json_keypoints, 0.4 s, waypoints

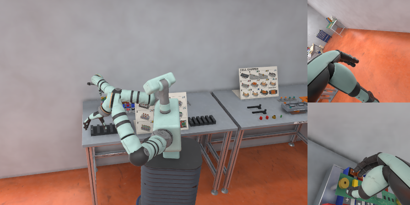R 564 -539 181, 0 0 -100, -17 -99 0, 33, tips 12 16 104, 20 63 105, 5 61 105. L 399 301 456, 0 0 -100, -100 0 0, 81, tips 13 10 103, 18 -89 104, 3 -90 105. Base. Camera 89 1380 1287, 2 -85 -52, -100 -4 4
{"right": {"points": [563.7, -539.1, 300.7, 568.7, -513.1, 180.6, 559.8, -565.8, 180.7], "thumb": [12.1, 16.0, 104.4], "index": [20.1, 62.7, 105.2], "middle": [5.3, 61.4, 105.2]}, "left": {"points": [398.9, 300.1, 575.6, 349.0, 300.6, 455.4, 449.6, 300.5, 455.8], "thumb": [12.7, 10.3, 103.3], "index": [17.8, -89.0, 104.3], "middle": [3.4, -89.5, 105.2]}, "base": [0.0, 0.0, 0.000]}

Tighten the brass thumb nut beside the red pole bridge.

{"right": {"points": [563.6, -539.6, 372.0, 568.3, -513.2, 252.0, 559.3, -566.4, 252.1], "thumb": [12.2, 15.7, 104.4], "index": [20.1, 62.8, 105.1], "middle": [5.9, 62.0, 105.2]}, "left": {"points": [398.9, 299.9, 575.7, 349.0, 300.5, 455.5, 449.6, 300.3, 455.8]}, "base": [-0.1, 0.0, 0.000]}
